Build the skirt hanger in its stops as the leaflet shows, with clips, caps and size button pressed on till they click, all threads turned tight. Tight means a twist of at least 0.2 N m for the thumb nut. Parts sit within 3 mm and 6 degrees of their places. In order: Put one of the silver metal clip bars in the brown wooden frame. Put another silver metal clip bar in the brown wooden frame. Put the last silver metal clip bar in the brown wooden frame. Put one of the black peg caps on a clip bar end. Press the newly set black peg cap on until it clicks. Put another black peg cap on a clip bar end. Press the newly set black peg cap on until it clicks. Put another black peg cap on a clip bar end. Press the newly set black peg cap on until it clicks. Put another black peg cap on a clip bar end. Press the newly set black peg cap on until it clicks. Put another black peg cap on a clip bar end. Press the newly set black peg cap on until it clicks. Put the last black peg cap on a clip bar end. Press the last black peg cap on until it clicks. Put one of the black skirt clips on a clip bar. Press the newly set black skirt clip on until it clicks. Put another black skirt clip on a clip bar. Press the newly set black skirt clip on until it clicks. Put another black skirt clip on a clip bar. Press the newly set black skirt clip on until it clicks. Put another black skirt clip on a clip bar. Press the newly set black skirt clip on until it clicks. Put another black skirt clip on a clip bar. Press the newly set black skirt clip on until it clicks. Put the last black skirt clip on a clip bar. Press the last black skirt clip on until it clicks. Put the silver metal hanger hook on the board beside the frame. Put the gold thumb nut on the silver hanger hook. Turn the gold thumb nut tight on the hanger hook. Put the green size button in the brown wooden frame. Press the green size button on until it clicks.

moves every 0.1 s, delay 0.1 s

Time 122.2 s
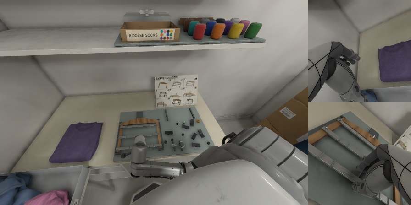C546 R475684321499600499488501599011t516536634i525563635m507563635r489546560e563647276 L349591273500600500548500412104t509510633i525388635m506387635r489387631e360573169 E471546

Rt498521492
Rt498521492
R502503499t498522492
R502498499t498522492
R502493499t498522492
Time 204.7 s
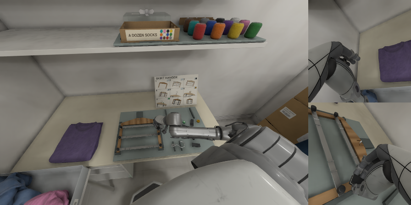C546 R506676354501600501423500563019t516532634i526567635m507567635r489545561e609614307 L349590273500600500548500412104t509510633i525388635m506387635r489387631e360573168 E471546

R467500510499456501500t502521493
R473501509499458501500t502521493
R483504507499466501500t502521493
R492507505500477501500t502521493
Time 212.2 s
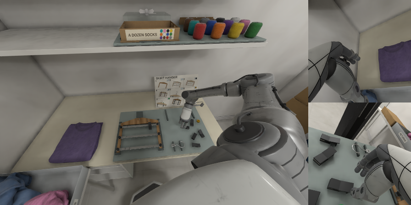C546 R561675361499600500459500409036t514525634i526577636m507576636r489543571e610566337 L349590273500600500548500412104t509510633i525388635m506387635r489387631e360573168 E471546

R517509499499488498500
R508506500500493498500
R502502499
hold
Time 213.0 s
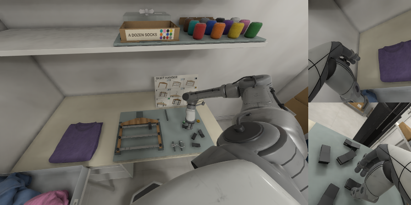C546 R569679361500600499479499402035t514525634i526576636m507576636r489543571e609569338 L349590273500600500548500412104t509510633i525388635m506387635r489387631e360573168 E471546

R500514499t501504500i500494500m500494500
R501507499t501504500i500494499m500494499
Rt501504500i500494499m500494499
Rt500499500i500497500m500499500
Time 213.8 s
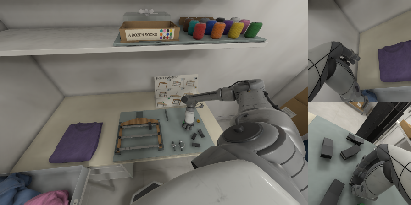C546 R570686361500600499478499403020t515531634i526567635m507567635r489544570e607574338 L349590273500600500548500412104t509510633i525388635m506387635r489387631e360573168 E471546

Rt502521494i499489497m499489496r500500497
R500495499t502520494r500500497
R500488499500501500500t501520493m500489495r500500497
R496481499500504500500t502520493r500501497
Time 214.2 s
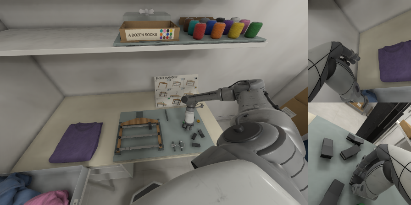C546 R570685361500600499478499403019t516532634i526567636m507567636r489544566e607574338 L349590273500600500548500412104t509510633i525388635m506387635r489387631e360573168 E471546

R488476499500507501500t501521493r500501497
R476479498500510501500t502521493r500501497
R461487497500513500500t502521494e493495507
R450495496500515500500t502521494r500501498
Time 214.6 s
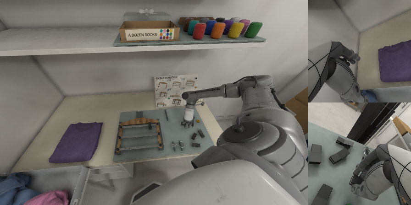C546 R564676361500600499468499405019t515532634i526566636m507567635r489545562e610568337 L349590273500600500548500412104t509510633i525388635m506387635r489387631e359573168 E471546

R446498497500515500500t502521494
R446499496500514500500t502521493r500502499
R446499496500514501500t502521493
R447499495500515501500t502521493e482510509
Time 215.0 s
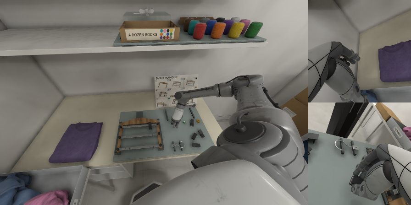C546 R542675359501600499448500414019t515531634i526566636m507566635r489546560e604571341 L349590273500600500548500412104t509510633i525388635m506387635r489387631e360573168 E471546

R447499496501515501500t502521493e480509510
R446500496501515501500t502521493e479510510
R446500496500515501500t502521493
R446499496500515501500t502521494
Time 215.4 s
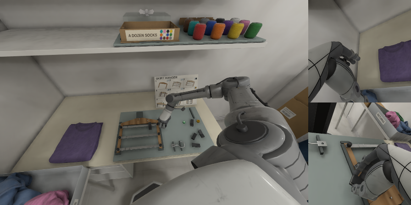C546 R518675358500600499431500428019t515532634i526566636m507567635r489547560e596575345 L349590273500600500548500412104t509510633i525388635m506387635r489387631e360573168 E471546

R447499496501514501500t502521494m499490496
R447500496501514501500t502521493
R446500496501515501500t502521493e470510509
R446500496501515501500t502521493
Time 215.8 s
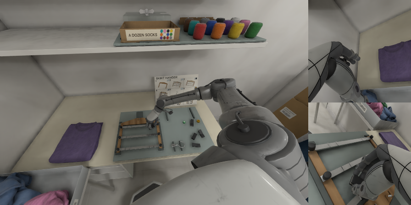C546 R495675357500600499417500444019t515532634i526566636m507567635r489547560e585580349 L349590273500600500548500412104t509510633i525388635m506387635r489387631e360573168 E471546

R446499497501515501500t502521493
R447499496501515501500t501521493
R447500496501515501500t501521493
R451501497501515501500t501521493
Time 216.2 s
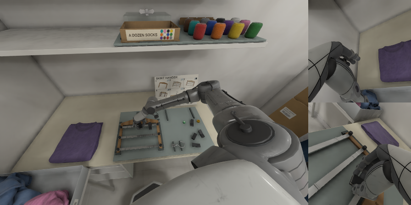C546 R471675355500600499407500464019t515532634i526566636m507567635r489547560e571586352 L349590273500600500548500412104t509510633i525388635m506387635r489387631e360573168 E471546

R458502497501515501500t501521493
R469505498501513501500t501521493
R481509499501510501500t501521493
R492510499501506500500t501521493
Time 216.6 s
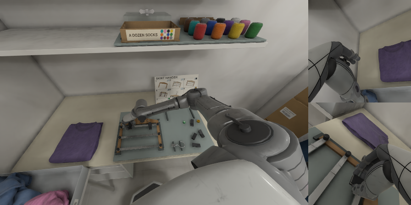C546 R453676354500600499401500485019t515532634i526566636m507567635r489547560e560596349 L349591273500600500548500412104t509510633i525388635m506387635r489387631e360573168 E471546

R498505500t501521493
Rt501521493
R502500500501500501500t501521493
Rt501521493
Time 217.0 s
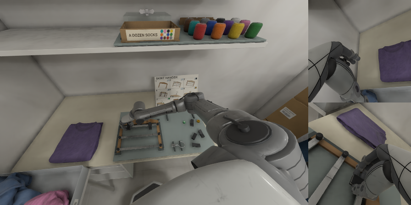C546 R450679354500600499400500490019t515532634i526566636m507567635r489547560e557600347 L349590273500600500548500412104t509510633i525388635m506387635r489387631e360573168 E471546

Rt501521493
R501501500t501521493
R501504501499500501500t501521493
R501507501t501521493
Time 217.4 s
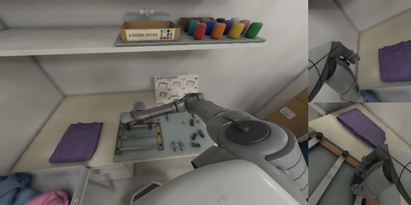C546 R450679354499600500400499490019t515532634i526566636m507567635r489547560e558601347 L349590273500600500548500412104t509510633i525388635m506387635r489387631e360573168 E471546

R501511500t501521493
R501510499t501521493
Rt501521493
Rt501521493
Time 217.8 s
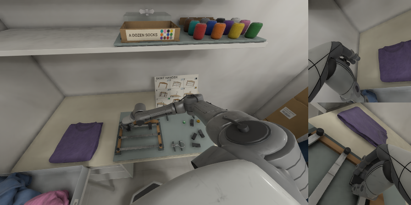C546 R450683354499600499401499490019t515532634i526566636m507567635r489547560e557602346 L349590273500600500548500412104t509510633i525388635m506387635r489387631e360573168 E471546

Rt501521493
Rt501521493
Rt500511497i499495498m500495498
Rt500499500i500499500m500499500
Ri500501500m500501500
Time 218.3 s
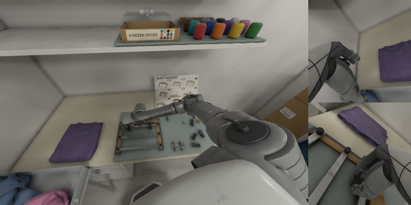C546 R450684354499600499400499490020t515531634i526567635m507567636r489547560e557603346 L349590273500600500548500412104t509510633i525388635m506387635r489387631e360573168 E471546

hold
Rt500500499i500501500m500501500
Ri500501500m500501500
Rt500497500i500504500m500504500
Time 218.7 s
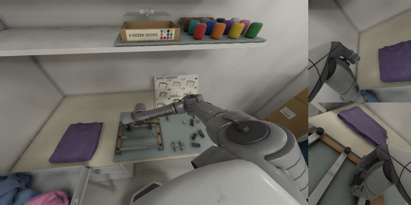C546 R450684354499600499400499490023t515529634i526568636m507569636r489547560e557603346 L349590273500600500548500412104t509510633i525388635m506387635r489387631e360573168 E471546

hold
Ri500504500m500503500r500499502
Rt500501501r500498506
R501494499t500502500r500497507
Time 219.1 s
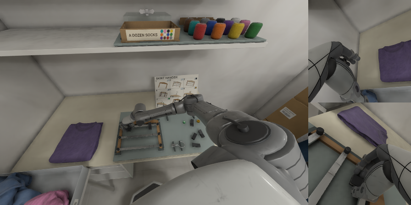C546 R450684354499600499400499490030t515527634i526572636m507572636r489546561e557603346 L349590273500600500548500412104t509510633i525388635m506387635r489387631e360573168 E471546

R501485499501500499500i499500500r500498507
R495483505r500499505
R485490515
R483501516m500500499r500500502
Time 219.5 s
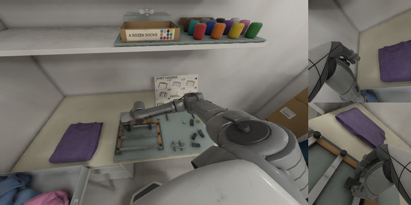C546 R448679356500600500400500490028t515529634i525573636m507573636r489544570e556601347 L349590273500600500548500412104t509510633i525388635m506387635r489387631e360573168 E471546

R493511508
R502515499
R507517496
R506519496t500500501
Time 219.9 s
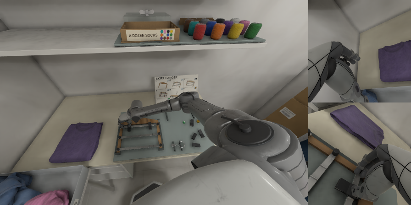C546 R444681360500600501400500490027t515529633i525573636m507573635r489544571e550600349 L349590273500600500548500412104t509510633i525388635m506387635r489387631e360573169 E471546

R505519496
Rt499498502
Rt499497502
hold
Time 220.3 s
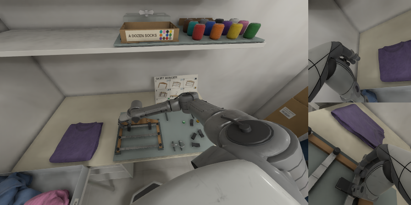C546 R444681361501600502401501490026t515531633i525573636m507573635r489544571e549600349 L349591274500600500548500412104t509510633i525388635m506387635r489387631e359573169 E471546

R503511498t498492502i500504499m500504500
R501498500t498491502
R505489502t498490502i500503500
R517484502t498491501
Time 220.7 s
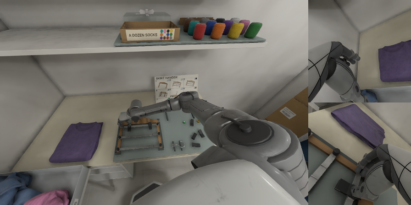C546 R445679360501600500401501490035t514525635i525576635m507576635r489544571e550599348 L349591273500600500548500412104t509510633i525388635m506387635r489387631e360573168 E471546

R532486500t500500499e531488504
R545493500500502501500t501503499e540489501
R553498502500503501500t501504499
R556500503499503500500
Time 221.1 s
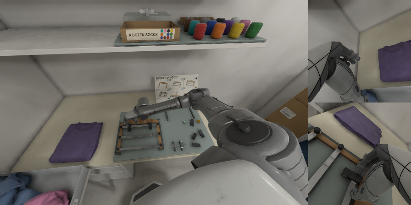C546 R459675361499600501400500492037t514523634i525576635m507576635r489544571e563595350 L349590273500600500548500412104t509510633i525388635m506387635r489387631e360573168 E471546

R556500503499503500500
R556500503500504500500
R556500502500504500500
R557500502499504499500
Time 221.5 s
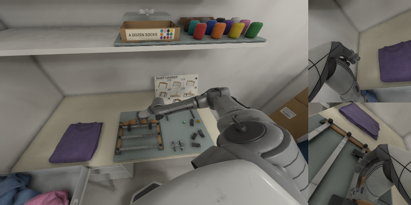C546 R483675362499600501400499498036t514524634i525576635m507576635r489544571e584590345 L349590273500600500548500412104t509510633i525388635m506387635r489387631e360573168 E471546

R556500502499504499500
R555500502500504500500
R556500503500503500500
R556500503500503500500
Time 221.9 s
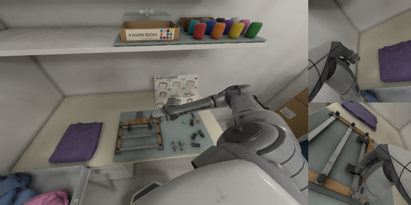C546 R507675363499600500400499503036t514524634i525576635m507576635r489544571e602582339 L349590273500600500548500412104t509510633i525388635m506387635r489387631e360573168 E471546

R556500503499504500500
R556500502499504500500
R556500502500504499500
R555500502500504499500
